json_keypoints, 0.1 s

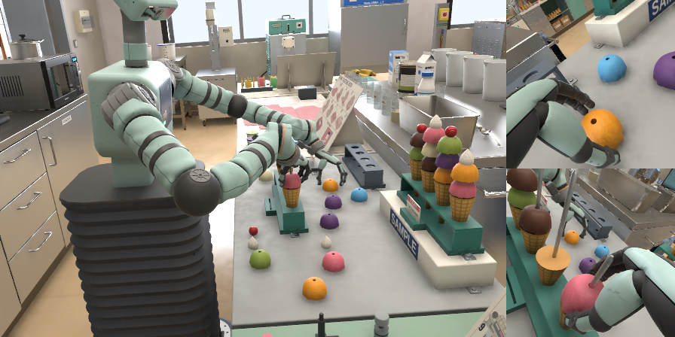R 433 -122 943, -19 32 -93, 85 52 0, 48, tips 13 8 104, 18 69 105, 3 69 105. L 591 114 826, -9 -33 -94, -96 27 0, 59, tips 13 -3 105, 18 -75 105, 4 -75 105. Base. Camera 317 -1215 1398, 1 94 -35, 100 -3 -6
{"right": {"points": [456.8, -160.7, 1053.8, 404.4, -139.7, 942.6, 462.6, -104.2, 942.8], "thumb": [12.8, 8.1, 104.2], "index": [17.8, 68.6, 105.1], "middle": [3.0, 69.0, 105.2]}, "left": {"points": [602.1, 153.6, 939.3, 552.9, 124.8, 826.5, 629.1, 103.8, 826.4], "thumb": [12.9, -3.1, 104.5], "index": [17.9, -74.8, 105.3], "middle": [3.5, -74.7, 105.2]}, "base": [0.0, 0.0, 0.000]}

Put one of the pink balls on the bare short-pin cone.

{"right": {"points": [456.6, -160.7, 1053.6, 403.1, -140.4, 942.3, 463.5, -103.5, 942.5], "thumb": [12.9, 6.7, 104.2], "index": [17.8, 70.6, 105.1], "middle": [3.0, 71.5, 105.1]}, "left": {"points": [601.4, 153.7, 930.8, 557.3, 123.6, 817.8, 624.6, 105.0, 818.0], "thumb": [12.9, -8.2, 104.5], "index": [17.9, -69.7, 105.3], "middle": [3.5, -69.6, 105.3]}, "base": [0.1, 0.1, 0.000]}
